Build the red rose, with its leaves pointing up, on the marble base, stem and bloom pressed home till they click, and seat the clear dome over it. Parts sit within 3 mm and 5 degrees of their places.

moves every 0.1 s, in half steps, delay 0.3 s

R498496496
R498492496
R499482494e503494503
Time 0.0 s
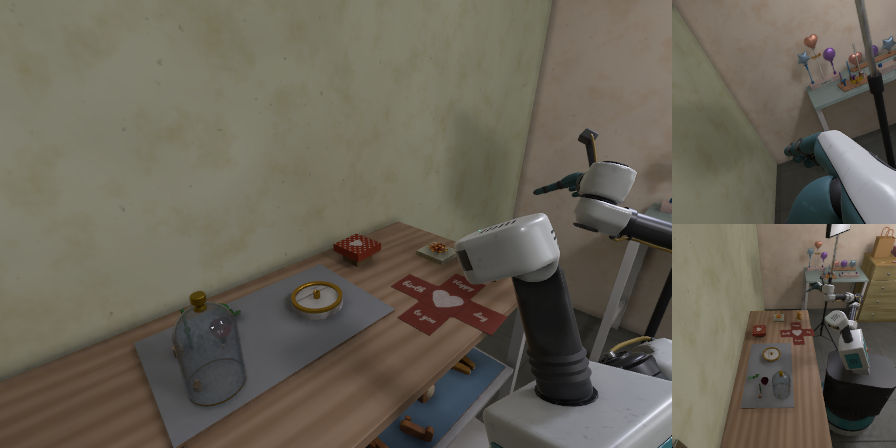C522 R640565461472546584594497533096t515488623i521606624m504606625r487607622l472604602e685583369

R501472493502500501500e504482501
R501462493e506470499
R498458496e504456498
R499446494501500498500e506440492
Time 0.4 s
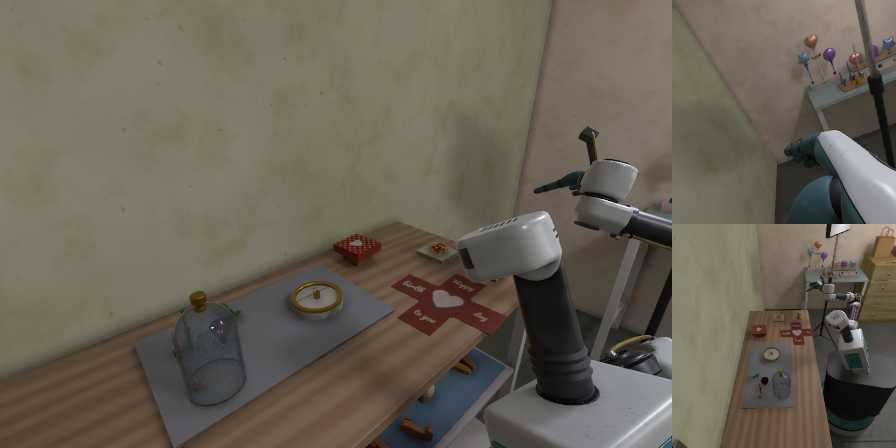C522 R640562461472546584594497533096t515488623i521606624m504606625r487607622l472604602e686580368

R499440494e501428486
R497440497500500500500e498420480
R497442497e500424484
R497444497e502432488
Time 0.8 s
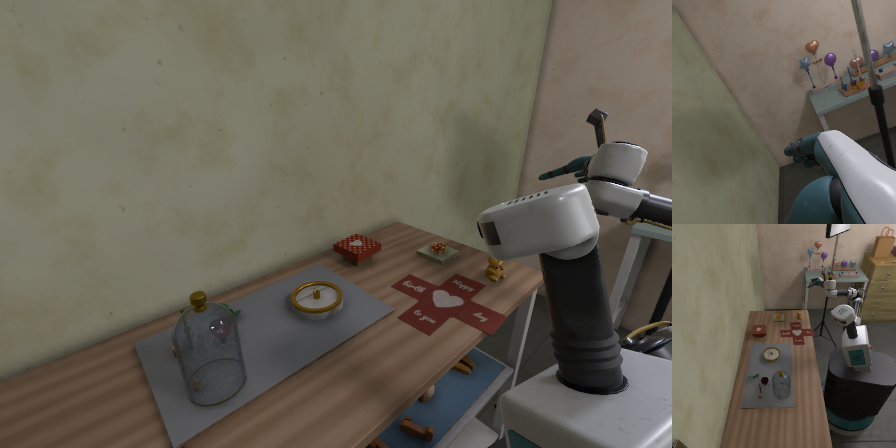C522 R640552460472545585594496533096t515488623i521606624m504606625r487607622l472604602e686567364

R498450499e502440494
R498452499e502440494
R498452499e502440494
R497448497e502438491
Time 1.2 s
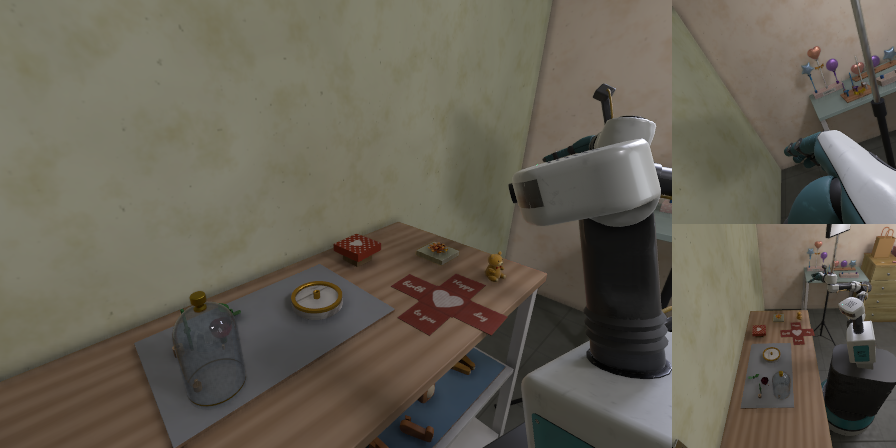C522 R640541460472545585594497533096t515488623i521606624m504606625r487607622l472604602e686550360

R498448496e501438493
R497448497e501438493
R498450499e501438493
R497450497e498438493
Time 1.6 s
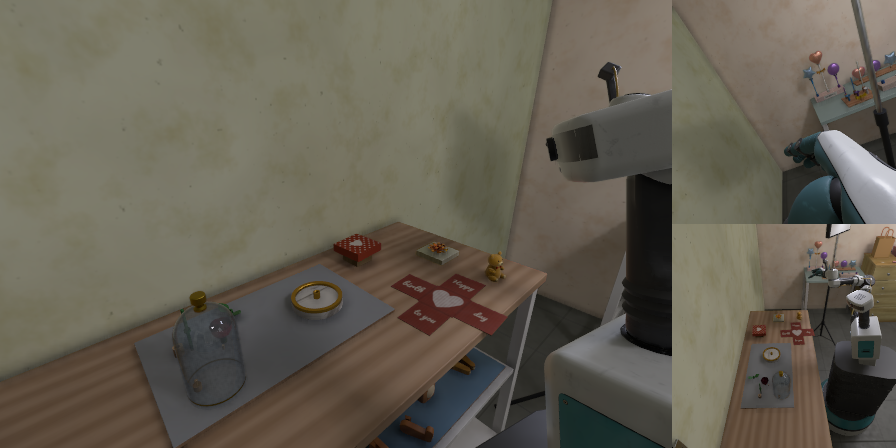C522 R640531460472545585594497533096t515488623i521606624m504606625r487607622l472604602e686535358

R497454497e499444494
R497456497e499446494
R497458500e500450497
R498456499e501448496
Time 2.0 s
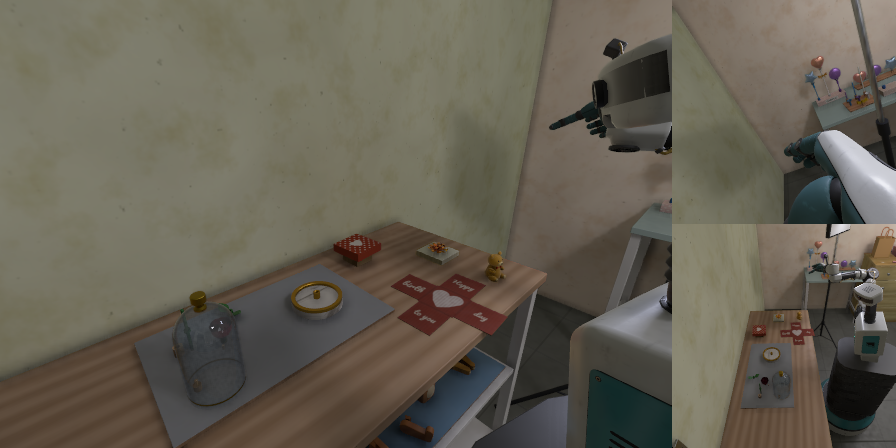C522 R640522460472545585594497533096t515488623i521606624m504606625r487607622l472604602e685521355

R497452497e499444494
R497452497e498446496
R498454499e498446496
R497456500e500450497
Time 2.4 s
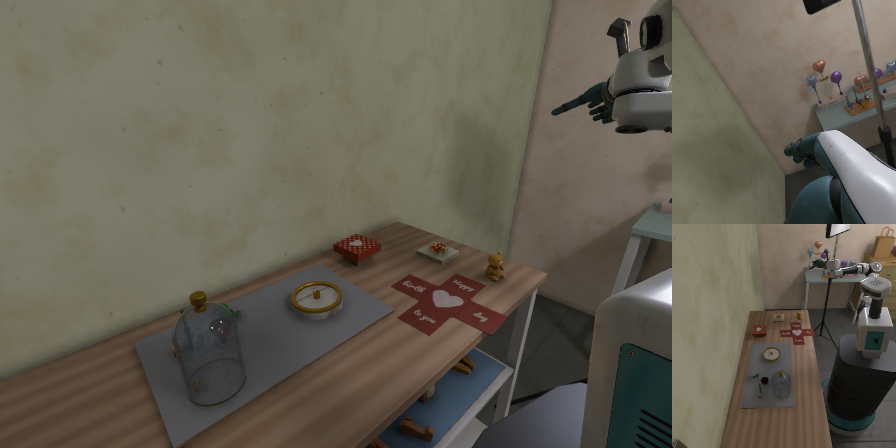C522 R640513460472546585594497533096t515488623i521606624m504606625r487607622l472604602e684508353

R497456500e500450497
R496454499498500499500e498448496
R496456499e498450499
R496462499e503458503
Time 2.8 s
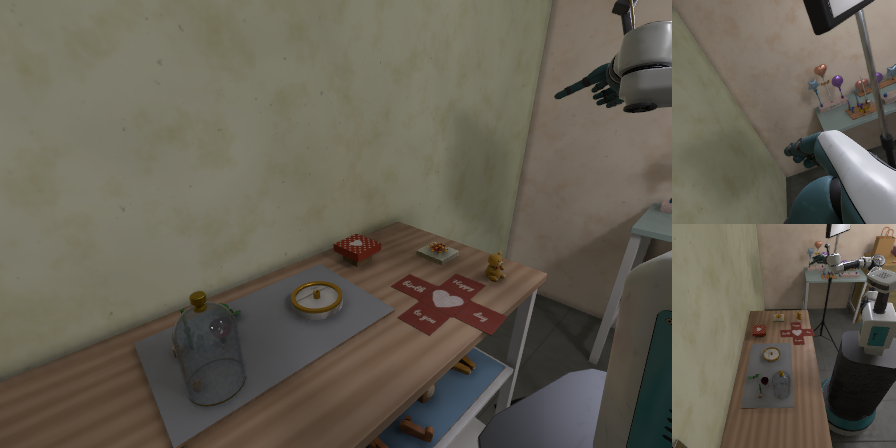C522 R640505461472545585594497533096t515488623i521606624m504606625r487607622l472604602e683496352

R497472500e506470505
R497482500e506484505
R497492500
hold
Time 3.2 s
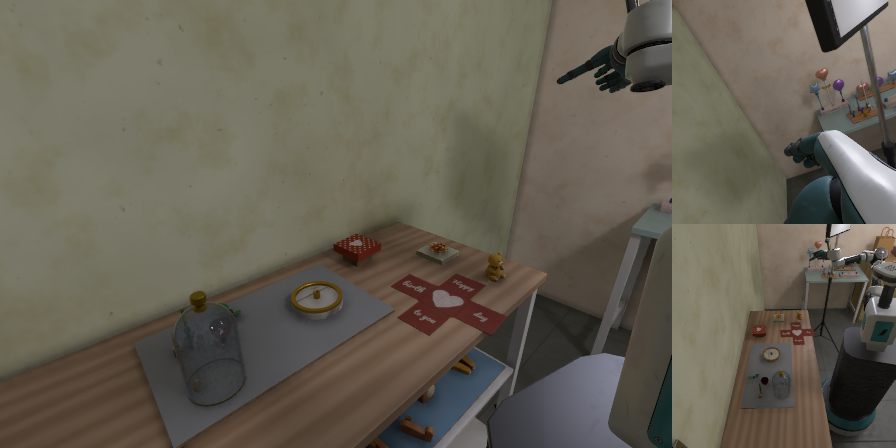C522 R640498461472546584594496533096t515488623i521606624m504606625r487607622l472604602e682487352

hold
hold
hold
hold
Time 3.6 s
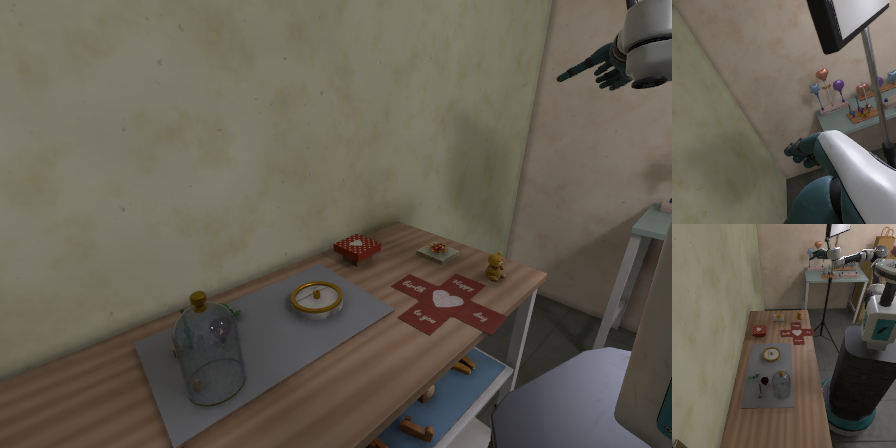C522 R640498461472546584594497533096t515488623i521606624m504606625r487607622l472604602e682484352

B500500502
B500499509
B499498519
B498497530
B498497541
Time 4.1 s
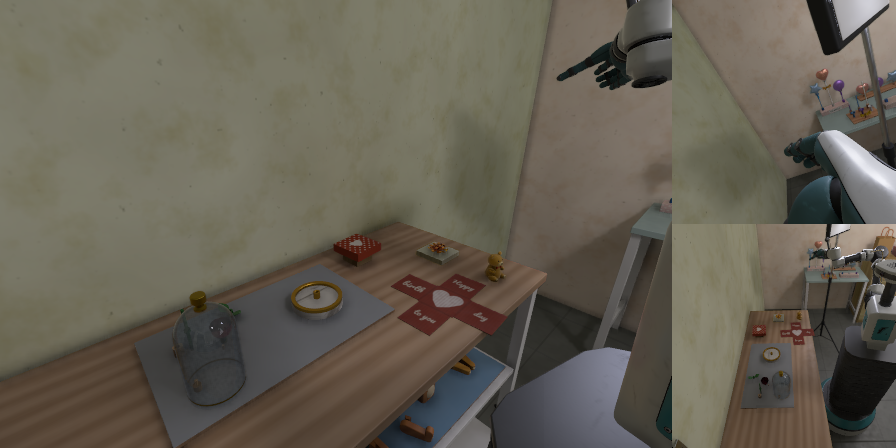C522 R639497461472546584594497533096t515488623i521606624m504606625r487607622l472604602e681484353

B498496550
B498495558
B498494565
B498493571
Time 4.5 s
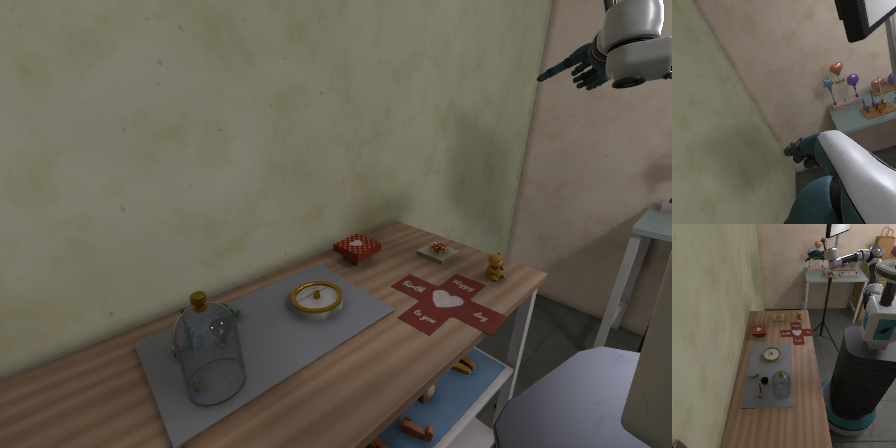C522 R624497466463546581590497543096t515488623i521606624m504606625r487607622l472604602e676484364

B497493575
B497493578
B497493578
B497492579
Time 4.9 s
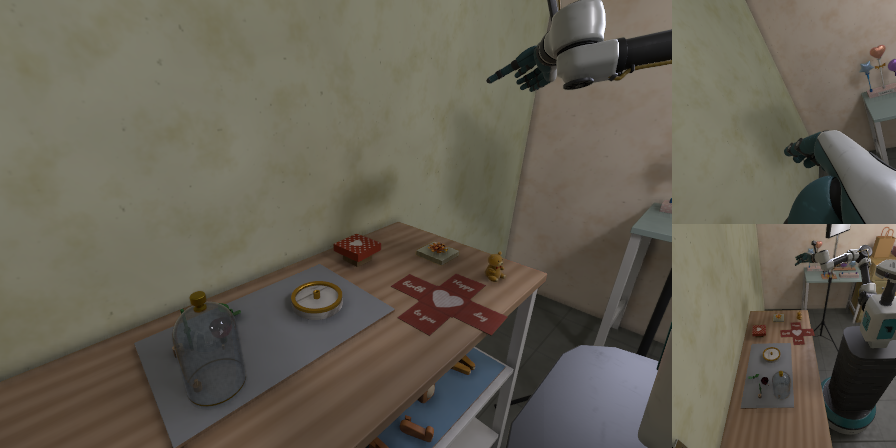C522 R592497471448546572580497560096t515488623i521606624m504606625r487607622l472604602e663484382

B497492578
B498493573
B498494569
B498495563
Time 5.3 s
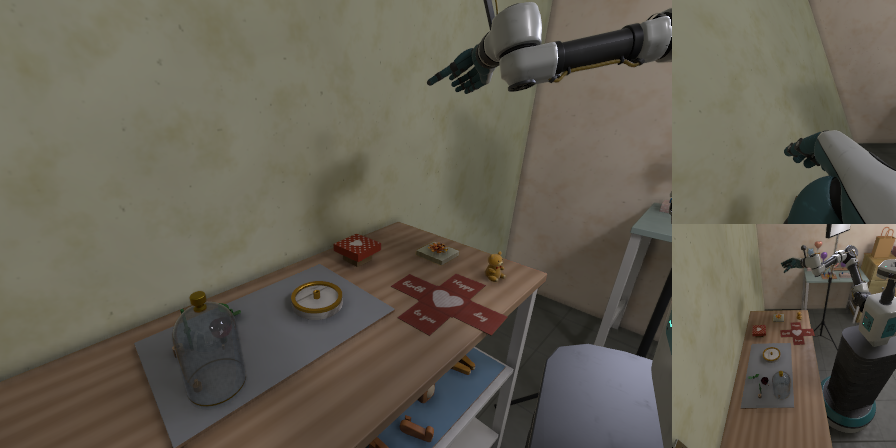C522 R554497468432546557563496577096t515488623i521606624m504606625r487607622l472604602e644484399

B498495556
B498496546
B498497536
B499497528
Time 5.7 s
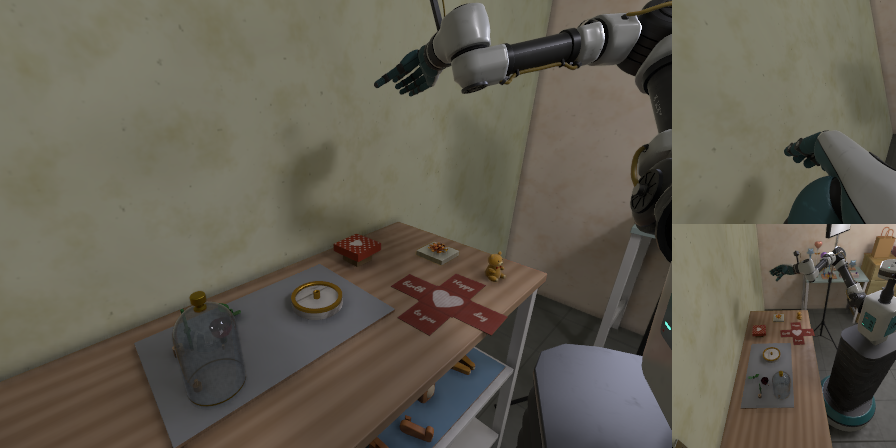C522 R522497459422546542546497589096t515488623i521606624m504606625r487607622l472604602e626484409

B499498517
hold
hold
hold
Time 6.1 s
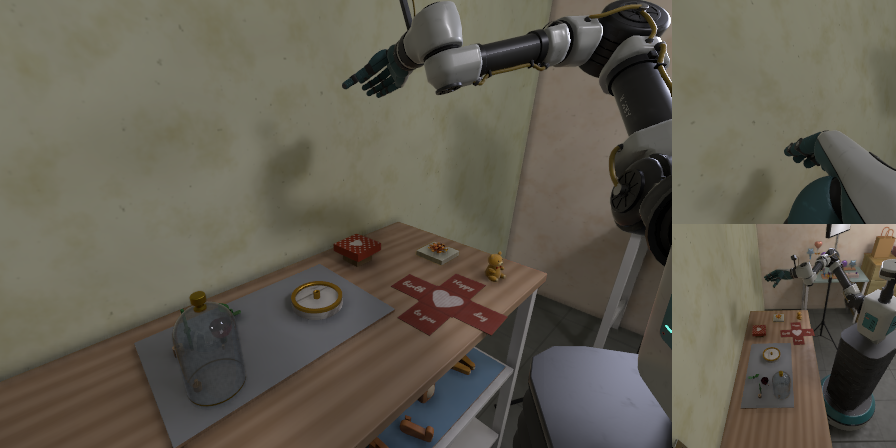C522 R507497452418546534537496593096t515488623i521606624m504606625r487607622l472604602e617484413

hold
hold
hold
Rm500498500
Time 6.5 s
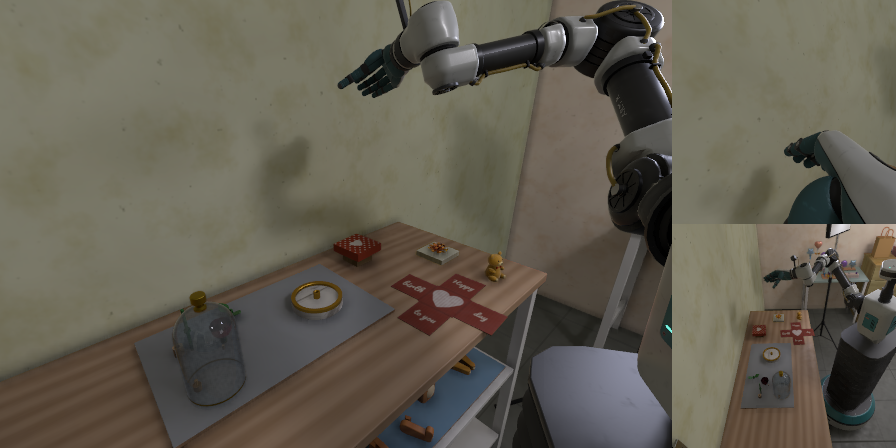C522 R507497452418546534536496593096t515488623i521606624m504606625r487607622l472604602e617484413

Ri498500500m500481499r500489501l500498501
Ri496500500m500456485r500458494l502476507
Ri495500500m502444462r502436467l506446496
Rm502458456r503448447l507438468
Ri498500500m502481468r502477454l504461454
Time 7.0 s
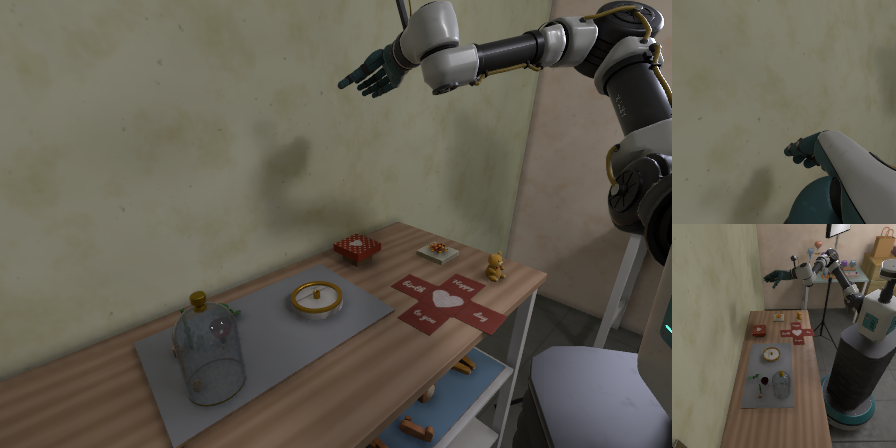C522 R507497452418546534536497593096t515488623i520606624m504595625r487600622l472603603e617484413

Rr501497475l502488462
Rm500498493r500500493
Rt500501500i499499500m500500495r500499497
R498500496500498500500t500511501i499489501l500500498
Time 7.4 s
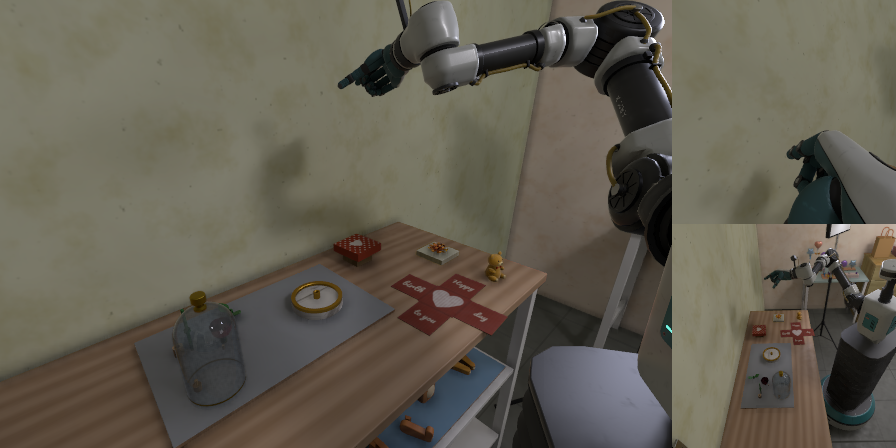C522 R507497452418546534536497593071t515488623i516604624m506544580r490540571l478538570e617484413

R497506497500494500500t500512501r500500499
R494520498497486500500t500515501i500485501
R490534497494478501500t499513500i500487500
R484548495496472502500t499513500i500487500
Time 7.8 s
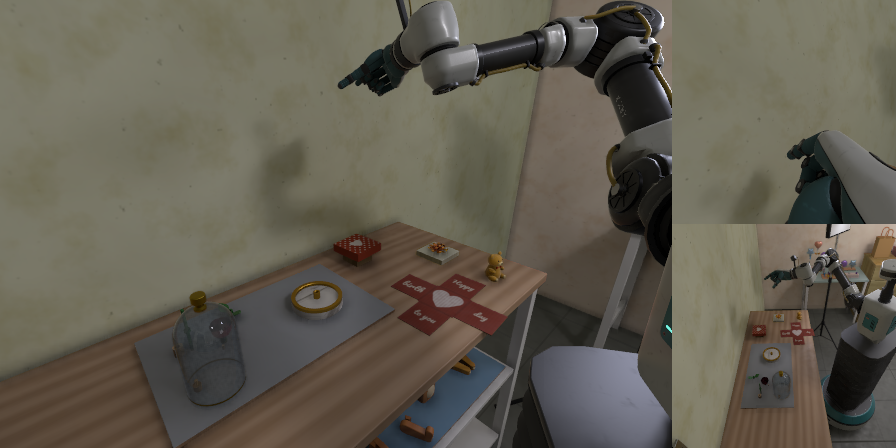C522 R507498452418546533536497593062t515494624i515598625m506544574r490540567l479539560e618486414

R478556489497468500500t500513500i500488500
R471562482499464502500t500512500i500488500
R465562476500464503500t500510500i500488500
R460562473502466504500t500509500i500495500
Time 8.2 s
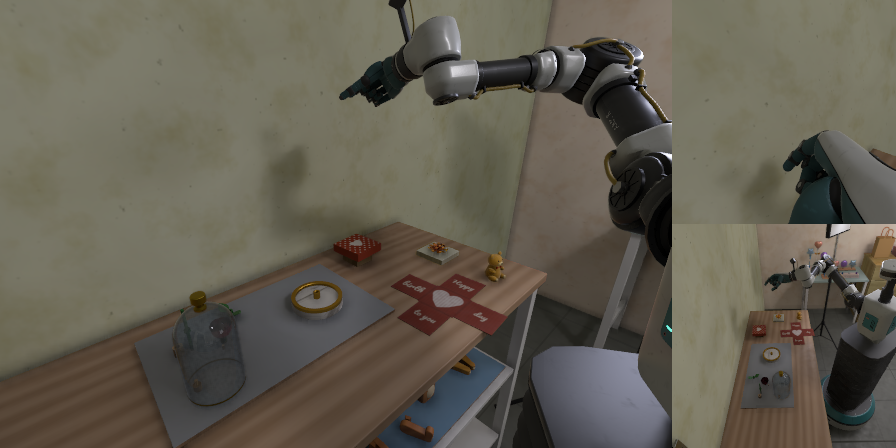C522 R504506451413547518520500598038t514510624i515582625m506544574r490540566l478539560e619507425

R457562470503468503500t500507500i500495500
R454562468503470503500t501502500i500496500e447638493
R451564468504474501500i500499500e443628482
R449568468506474499500t501508498i501491498m500500499r500500499l501500499
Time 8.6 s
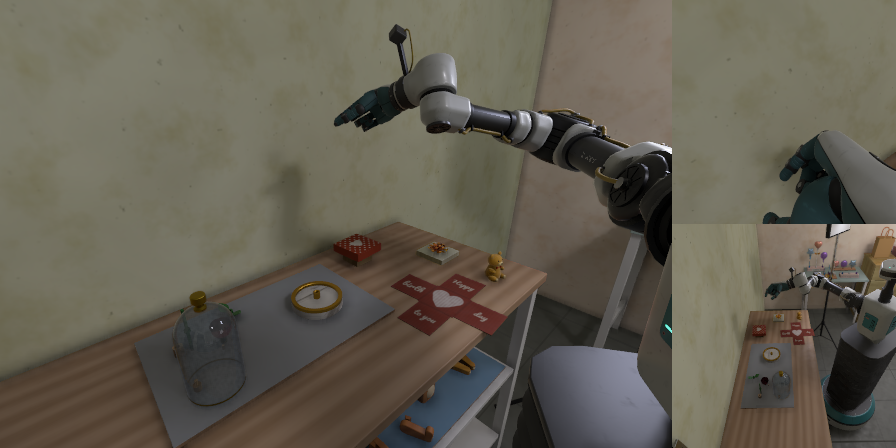C522 R498519446411545496495499600020t514522624i515571625m506544574r490540566l478539560e611541430

R441568465504474498500t500502500i500498500m501500500
R437572464504476495500t500510498i501489498m500500499r500500498l501500498
R434574461505478494500t499498501i499503501r500500499l500500499
R434572461506478492500m500500501r500500501l500500501
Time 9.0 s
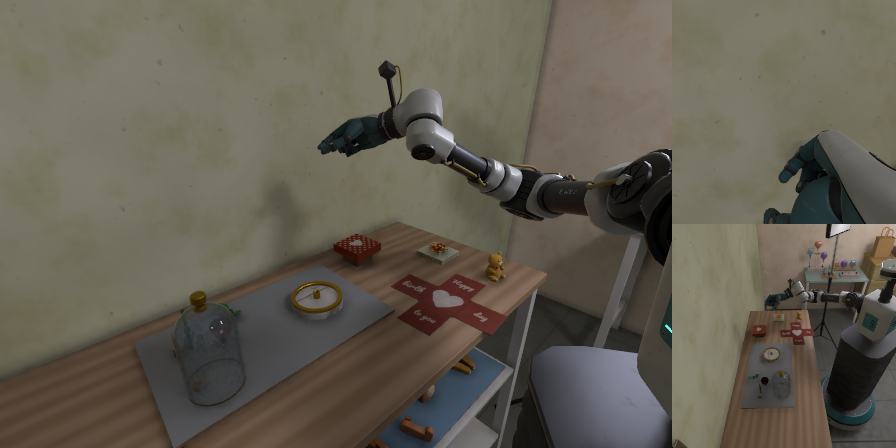C522 R488533439413546480476496597012t515527624i516566625m506544574r490540566l479539560e596568424

R434570461505478491500m500500501
R434568461505480491500l500500501
R431566461505480491500
R429564460505482491500
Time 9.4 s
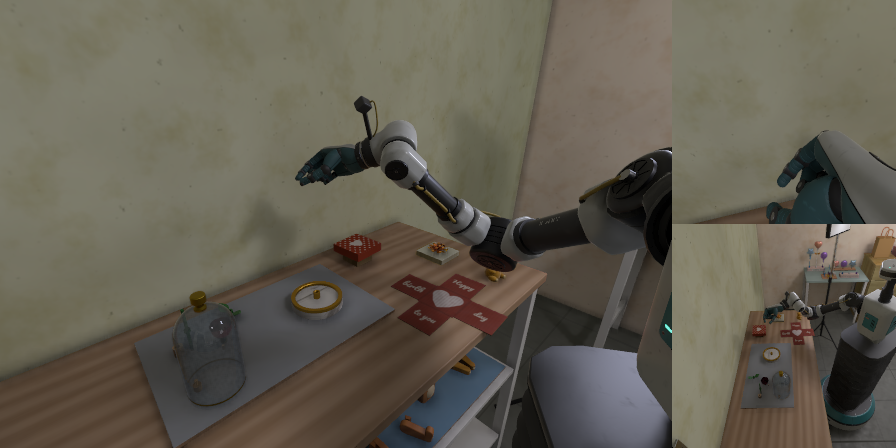C522 R474549431420551468460495591012t515528624i515566625m506544574r490540565l479539559e577585409

R429562460505482488500
R430560459505482488500
R428558459507482488500
R428560459507484488500
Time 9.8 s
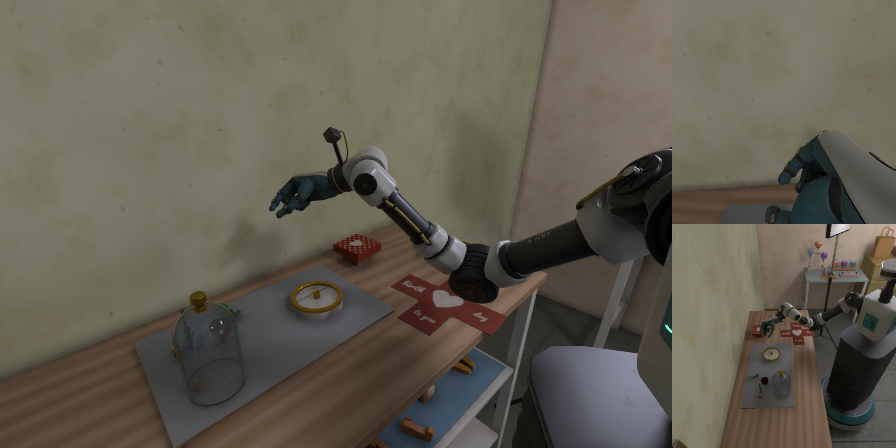C522 R460564424429557459447495585014t514527624i515567625m506544574r490540566l479539560e562591395

R428560459507486485500
R429556460507486485500
R435550465509488486500
R446544471509490489500
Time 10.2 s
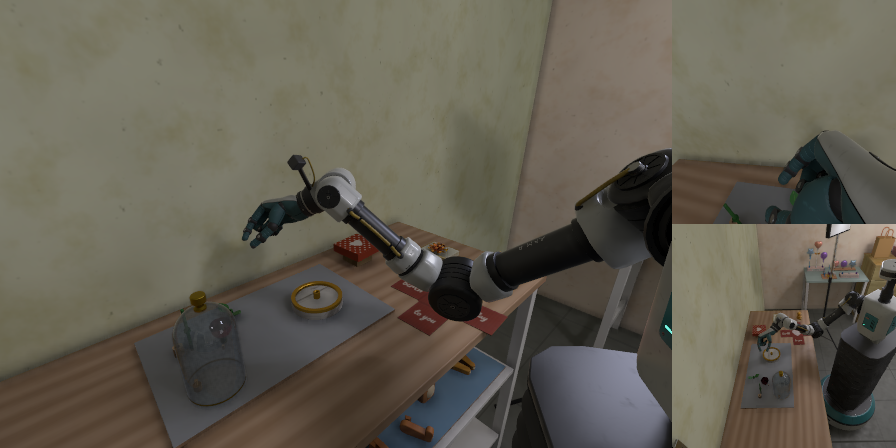C522 R445578415440565453436498577014t514527624i515567625m506544574r490540566l479539560e549589384

R464530478508494491500
R480516486505498494500
hold
R500498497
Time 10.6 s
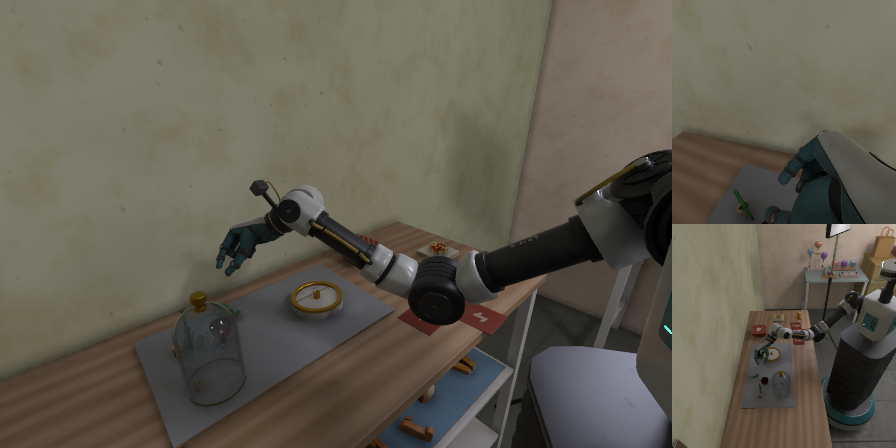C522 R432589409451573452430500571014t514527624i515567625m506544574r490540566l479539560e539582377

hold
hold
hold
hold
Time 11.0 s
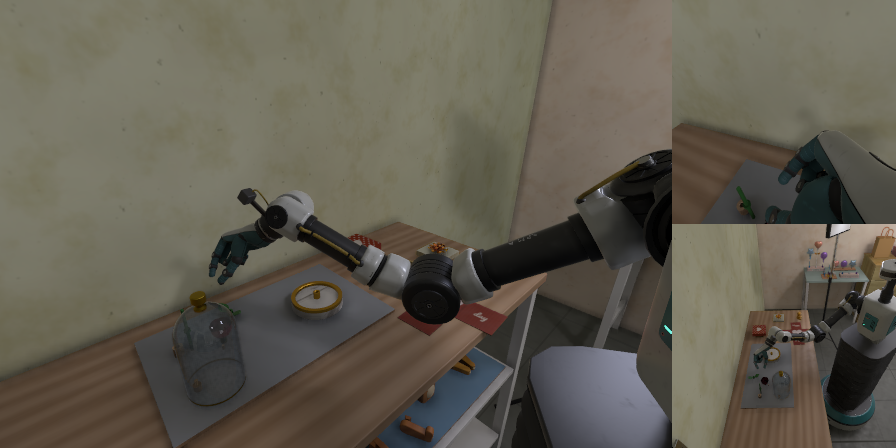C522 R431590408453574453430500571014t514527624i515567625m506544574r490540566l479539560e538582376

hold
R503492497
hold
hold
R503496497
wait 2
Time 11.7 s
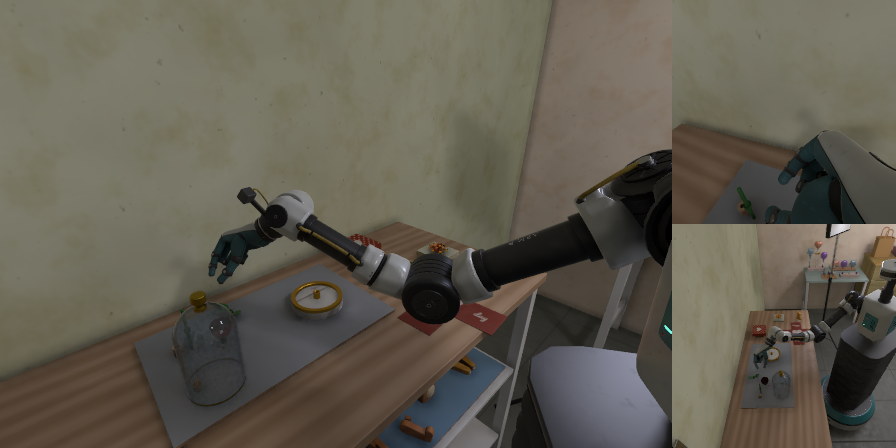C522 R431590408453574453430500571014t514527624i515567625m506544574r490540566l479539560e538582376

R501502498
R501518498e497520503
R503538497e496542505
R503550497e496556505
R500536497500500500500e495550506
R501520498e492542506
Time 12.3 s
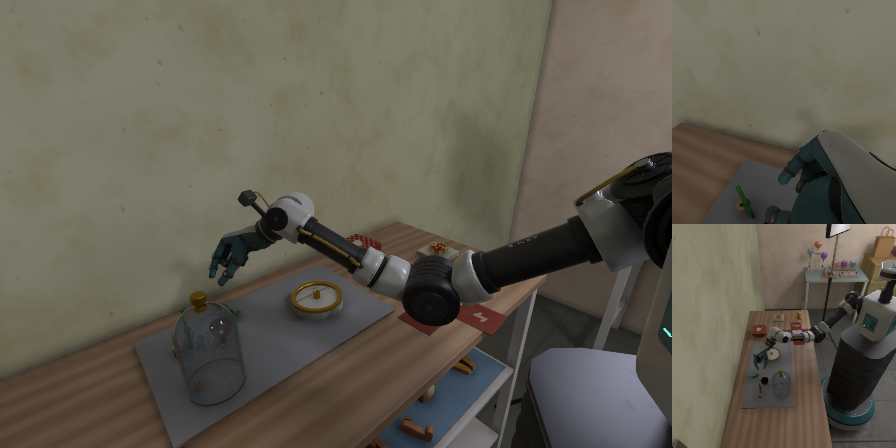C522 R431595408453574453430501571014t514527624i515567625m506544574r490540566l479539560e538586376

R503502497e495524506
hold
hold
hold
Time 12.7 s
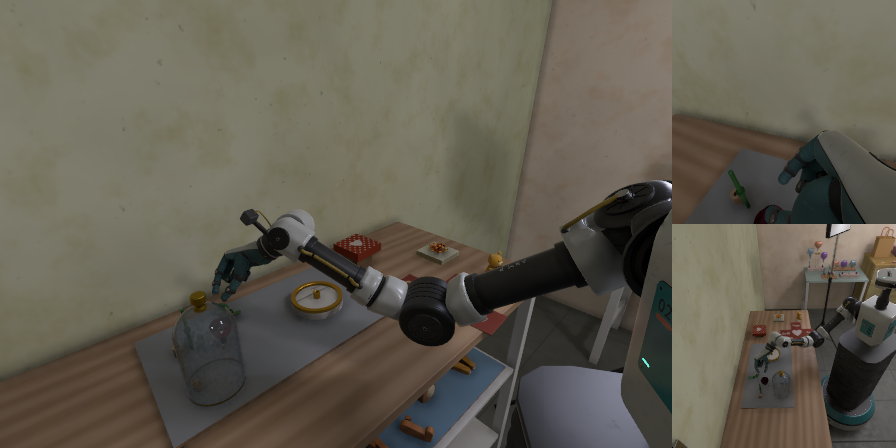C522 R431601408453574452430501571014t514527624i515567625m506544574r490540566l479539560e537595377

R501500498
hold
R497498497502498501500
R494500495502496501500
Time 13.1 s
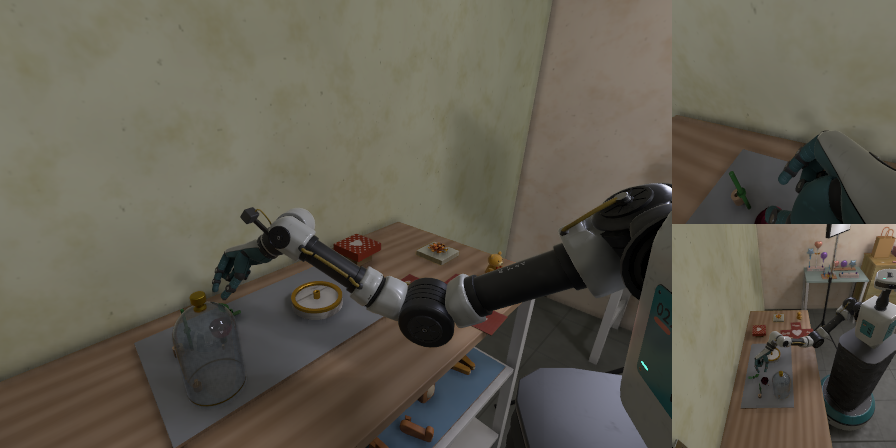C522 R431600408453574453430501571014t514527624i515567625m506544574r490540566l479539560e537595377

R484502492500492500500
R468508489500486500500
R457512486500482500500
R456512485500482500500
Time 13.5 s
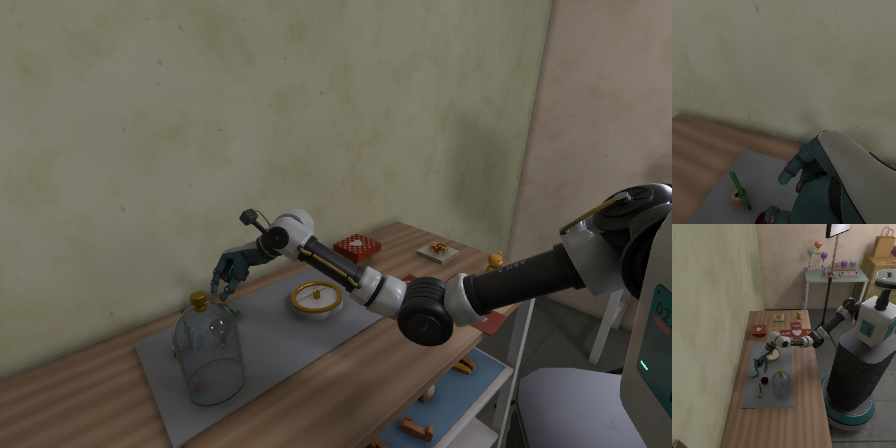C522 R429601407454574451427500569014t514527624i515567625m506544574r490540566l479539560e536593377

R465508486502486501500
R476504488502490501500
R488502493500494500500
hold
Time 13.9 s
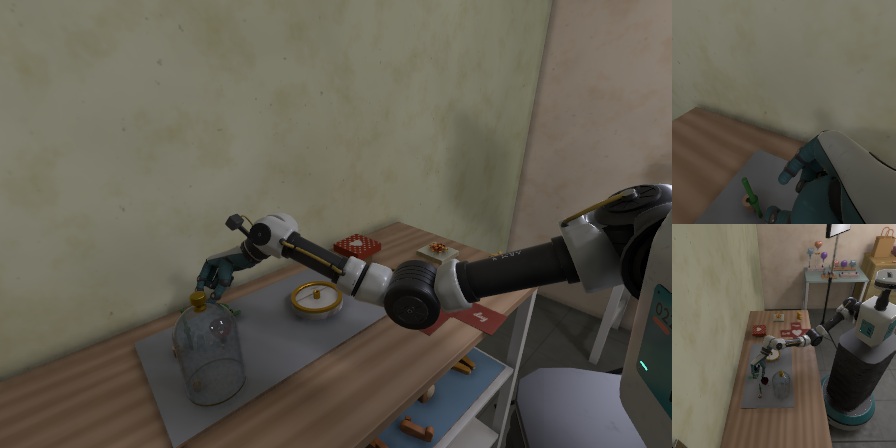C522 R420604405460574446420500559014t514527624i515567625m506544574r490540566l479539560e529583378

hold
hold
hold
R501502493
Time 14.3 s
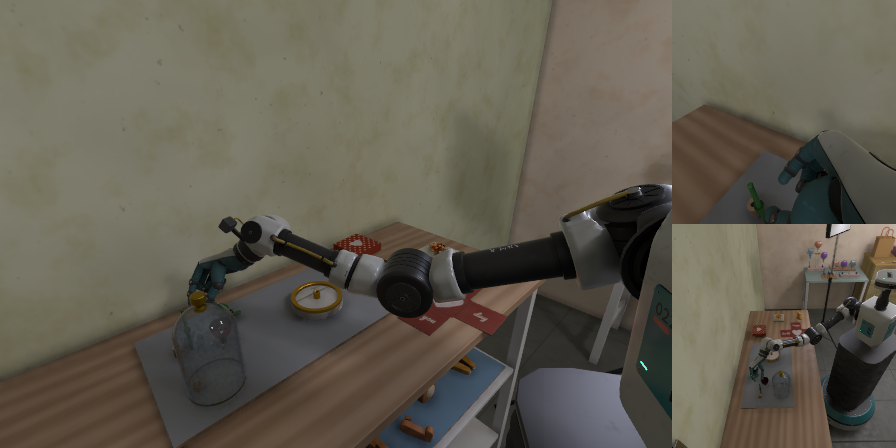C522 R419605404462574445418500557014t514527624i515567625m506544574r490540566l479539560e528579378

R496508486
R489520478
R486526473502500501500
R486528473
R487524474
